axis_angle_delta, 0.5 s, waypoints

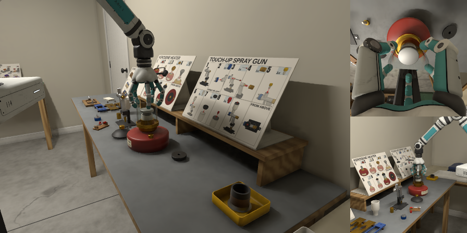R 534 231 192, 0 0 -100, -54 -84 0, 85, tips 0 -51 146, 49 -16 146, 30 41 146, -29 41 146, -48 -16 146. Camera 454 -646 402, 22 93 -30, 97 -23 -1

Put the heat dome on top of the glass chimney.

position: 0.0 0.0 0.1; gripper: 10.0; thumb: 0.0 -0.6 0.0; index: 0.7 -0.2 0.0; middle: 0.4 0.6 0.0; ring: -0.4 0.6 0.0; little: -0.5 -0.2 0.0
